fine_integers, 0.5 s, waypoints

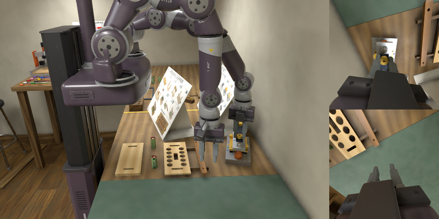R 348 -200 991, 0 0 -100, 97 -25 0, 33. L 504 -24 978, 0 -1 -100, -92 39 0, 23. Base. Camera 213 -952 1488, -1 92 -39, 100 0 -3
34835,-20042,99107,24835,19218,81,3271,50385,-2428,97750,17242,-26165,103,2300,0,0,0

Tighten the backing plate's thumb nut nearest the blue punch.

34829,-20042,99108,24833,19218,80,3271,50367,-2398,97743,830,-31365,93,3798,3,-11,-1
